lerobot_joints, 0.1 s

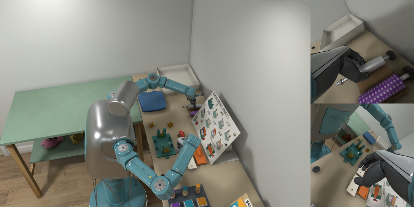R joints 107 66 -73 111 124 -81 -44, 444 -230 178, 0 -1 -100, -4 100 -1, 33, tips 15 22 124, 24 71 125, 6 71 125. L joints 112 25 -113 61 75 -82 131, 706 296 37, 24 -16 -96, -4 -99 16, 27, tips 15 -27 124, 23 -69 125, 6 -69 125. Torso joints 175. Base. Camera 107 -1194 1423, 14 75 -65, 98 -22 -3
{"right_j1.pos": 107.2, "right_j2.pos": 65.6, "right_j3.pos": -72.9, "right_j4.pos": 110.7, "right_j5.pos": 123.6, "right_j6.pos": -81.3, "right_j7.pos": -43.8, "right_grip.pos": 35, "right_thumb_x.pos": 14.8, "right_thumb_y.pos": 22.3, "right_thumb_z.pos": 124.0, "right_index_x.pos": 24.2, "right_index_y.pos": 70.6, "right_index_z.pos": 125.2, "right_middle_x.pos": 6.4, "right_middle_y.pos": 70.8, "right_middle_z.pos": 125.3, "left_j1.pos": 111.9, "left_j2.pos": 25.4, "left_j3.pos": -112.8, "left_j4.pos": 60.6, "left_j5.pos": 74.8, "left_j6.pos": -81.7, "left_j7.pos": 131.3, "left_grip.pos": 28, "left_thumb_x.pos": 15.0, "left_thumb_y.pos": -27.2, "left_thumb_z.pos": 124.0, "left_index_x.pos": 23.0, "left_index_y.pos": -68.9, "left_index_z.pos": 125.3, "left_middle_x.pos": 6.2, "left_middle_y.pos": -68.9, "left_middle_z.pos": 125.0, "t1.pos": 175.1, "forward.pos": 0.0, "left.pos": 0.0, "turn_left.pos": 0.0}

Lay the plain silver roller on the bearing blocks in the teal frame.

{"right_j1.pos": 107.2, "right_j2.pos": 65.7, "right_j3.pos": -73.0, "right_j4.pos": 110.7, "right_j5.pos": 123.6, "right_j6.pos": -81.2, "right_j7.pos": -43.8, "right_grip.pos": 35, "right_thumb_x.pos": 15.0, "right_thumb_y.pos": 22.2, "right_thumb_z.pos": 124.1, "right_index_x.pos": 24.1, "right_index_y.pos": 69.9, "right_index_z.pos": 125.1, "right_middle_x.pos": 6.4, "right_middle_y.pos": 70.9, "right_middle_z.pos": 125.2, "left_j1.pos": 115.3, "left_j2.pos": 26.1, "left_j3.pos": -110.9, "left_j4.pos": 61.1, "left_j5.pos": 75.6, "left_j6.pos": -85.4, "left_j7.pos": 129.1, "left_grip.pos": 12, "left_thumb_x.pos": 17.4, "left_thumb_y.pos": -51.1, "left_thumb_z.pos": 116.0, "left_index_x.pos": 21.7, "left_index_y.pos": -55.3, "left_index_z.pos": 121.4, "left_middle_x.pos": 5.7, "left_middle_y.pos": -55.6, "left_middle_z.pos": 120.1, "t1.pos": 175.4, "forward.pos": -0.1, "left.pos": -0.2, "turn_left.pos": 0.0}
